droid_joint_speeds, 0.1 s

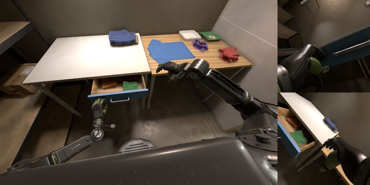R joints 32 59 -32 122 50 -58 23, 486 -218 891, 23 11 -97, 87 41 26, 80, tips 15 -1 125, 21 94 126, 4 94 126, -12 94 122, -27 94 107. L joints 7 43 -63 97 -84 -59 137, 452 190 709, 83 -17 -53, -56 -16 -82, 30, tips 15 -24 124, 21 -69 126, 4 -69 125, -13 -70 122, -28 -72 109. Torso joints 355. Base. Head -8 55. Camera 90 -11 1313, 57 -8 -82, -14 -99 0

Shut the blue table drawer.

[0.00, 0.00, 0.00, 0.00, 0.00, 0.00, 0.00, 0.17, 0.000, 0.000, 0.000, 0.000, 0.000, 0.000, 0.000, 0.000, 0.000, 0.000, 0.000, 0.000, 0.000, 0.000, 0.000, 0.16, -0.11, 0.03, -0.22, 0.03, 0.14, 0.06, 0.65, 0.000, 0.000, 0.000, 0.000, 0.000, 0.000, 0.000, 0.000, 0.000, 0.000, 0.000, 0.000, 0.000, 0.000, 0.000, 0.000, 0.000, 0.000, 0.00, 0.00, 0.00]
